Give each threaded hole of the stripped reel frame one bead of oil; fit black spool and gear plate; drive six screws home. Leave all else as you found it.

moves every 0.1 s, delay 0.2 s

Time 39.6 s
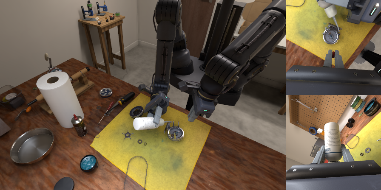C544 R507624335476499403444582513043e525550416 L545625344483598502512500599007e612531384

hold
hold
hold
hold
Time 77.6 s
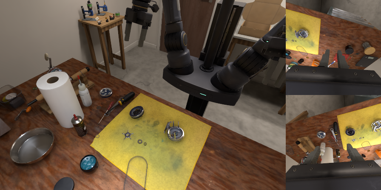C544 R489582415477594475572499430077e531529502 L597581341486594469591500458022e664529411

R501500500500500500500
hold
hold
hold
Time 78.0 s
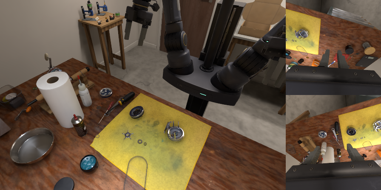C544 R489581415476594476572500430077e531529502 L597581341485594469591500458022e664529411

B501501500
B507508500
B517519500
B527530500
B534538500
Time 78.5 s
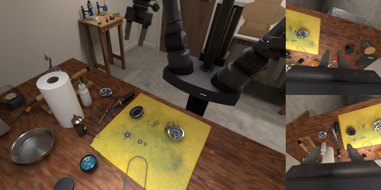C544 R489581414476594475572500430077e531529501 L597580341486594469591500458022e664529410

B538543499
B537542499
B533537500
B526529500
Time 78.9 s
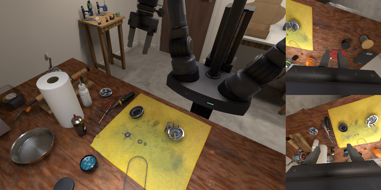C544 R494581394476594475572500430077e536529481 L602581320485594469591500458022e669529390

R499499504 B517519500
hold
hold
hold
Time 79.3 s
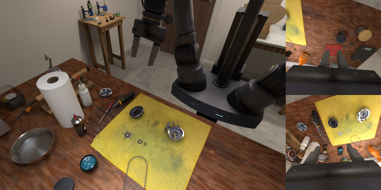C544 R498581376476594476571500430077e540529464 L606581302485594469591501458022e673529373

hold
hold
hold
hold
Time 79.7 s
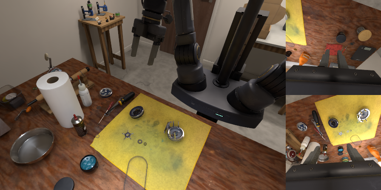C544 R498581377476594475571500430077e540529464 L606581304485594469591500458022e673529373

R500499499499502501500
R495499486495509504500
R490499472490517508500
R488498465488521510500
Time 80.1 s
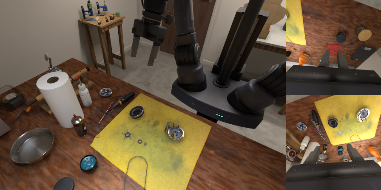C544 R498581376475594475571500429077e540529464 L606581303485594469591500458022e673529373

R488497464486522510500
R488497465485520509500
R488497465483520509494
R488498464481518508500
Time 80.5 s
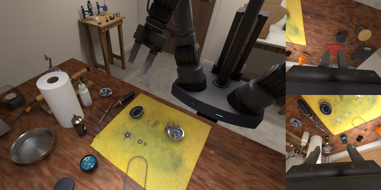C544 R493580363456585471548495413077e536527456 L606581303485594469591500458022e673529373

R488500460479516507487
R488503456479513505500
R488508453480510502486
R489514451482504498500
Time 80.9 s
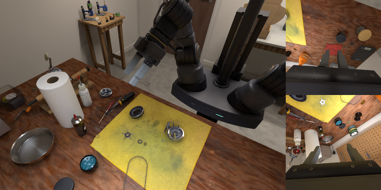C544 R488580346438570464525474407071e530527444 L606581303485594469591500458022e673529373

R490518453485499495491
R491523456489493491500
R493527457492488489487
R493530458493484487500
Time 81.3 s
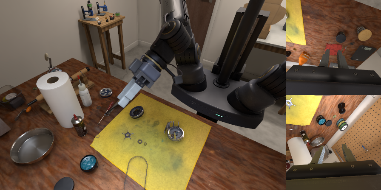C544 R483586325436560452517451415048e524529428 L606581303485594469591500458022e673529373

R494530459494483487490
R494530460495483487500
R495531461495484488493
R494534466495487490500
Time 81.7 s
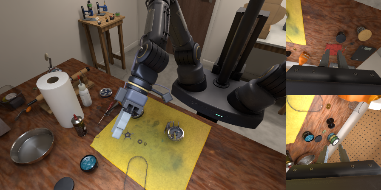C544 R480599306459564435524439424025e514536418 L606581303485594469591500458022e673529373

R495539472496489492495e462546482
R497544479497493495500e472540482
R497546486498497498500e484531481
R499549489499499499500
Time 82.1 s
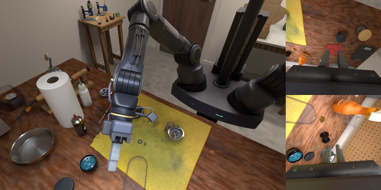C544 R478614290484565426528431433013e498554409 L606581303485594469591500458022e673529373

R499545491
R499527495
R500510499
hold
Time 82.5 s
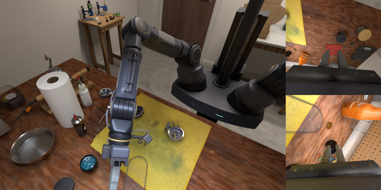C544 R477635285487564424528429435013e493565400 L606581303485594469591500458022e673529373

hold
R497506493
R494512484
R493515480500501500500
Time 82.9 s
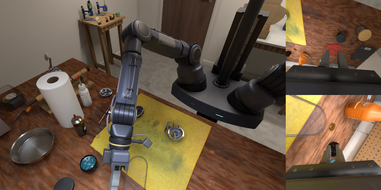C544 R477637284487564424528429435013e493566399 L606581303485594469591500458022e673529373

R493512482
R495510487
R497507491
R498505492
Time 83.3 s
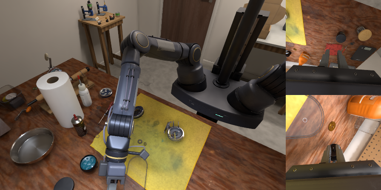C544 R474643276487564424527429435013e493575392 L606581303485594469591500458022e673529373

R498505493
R498503496
R499500499
hold
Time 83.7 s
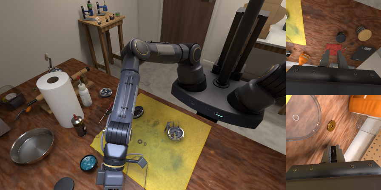C544 R473646272486564424528429435013e493580389 L606581303485594469591500458022e673529373

R500499501
hold
hold
R501499501500500500487
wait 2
R500499501
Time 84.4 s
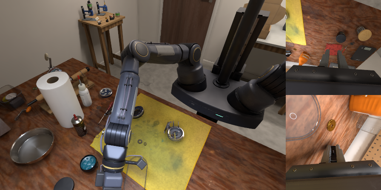C544 R472647272486564424528429435013e492581389 L606581303485594469591500458022e673529373

hold
hold
hold
hold
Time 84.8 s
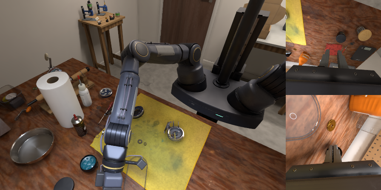C544 R472647272486564424528429435001e492581389 L606581303485594469591500458022e673529373

R501487501
R501473501
R501458501
R501450501e503483507
R501444502500500499500e503483508
